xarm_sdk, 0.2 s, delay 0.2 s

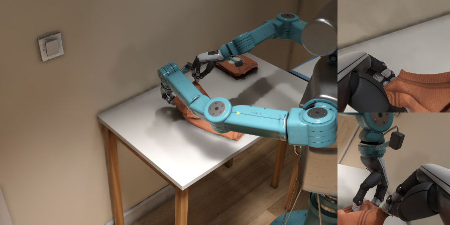R 604 -52 153, 28 25 -93, 89 29 34, 0, tips 12 46 123, 21 45 124, 1 52 126. L 661 -3 57, -42 -32 -85, -89 30 33, 44, tips 15 -17 125, 21 -77 126, 4 -77 125. Base. Camera 59 1313 1097, 35 -71 -60, -90 -44 0
right.set_servo_cartesian([604.1, -52.0, 152.6, 159.6, -8.3, 110.9])
right.set_gripper_position(0)
right.move_thumb(12.4, 46.4, 123.4)
right.move_index(21.2, 45.1, 123.8)
right.move_middle(1.4, 51.9, 125.7)
left.set_servo_cartesian([661.3, -2.6, 56.6, 158.5, -24.2, -99.2])
left.set_gripper_position(392)
left.move_thumb(14.9, -17.4, 124.7)
left.move_index(20.8, -76.6, 125.7)
left.move_middle(4.1, -76.7, 125.2)
base.move(0.0, 0.0, 0.0)

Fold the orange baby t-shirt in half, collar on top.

right.set_servo_cartesian([603.8, -51.7, 152.8, 159.6, -8.3, 110.9])
right.move_thumb(20.5, 82.2, 102.3)
right.move_index(17.5, 22.9, 110.9)
right.move_middle(5.5, 36.8, 117.5)
left.set_servo_cartesian([661.3, -2.7, 56.7, 158.5, -24.2, -99.2])
left.set_gripper_position(262)
left.move_thumb(15.0, -24.8, 124.7)
left.move_index(20.8, -66.9, 125.7)
left.move_middle(4.1, -68.8, 125.2)
base.move(0.0, 0.1, 0.0)
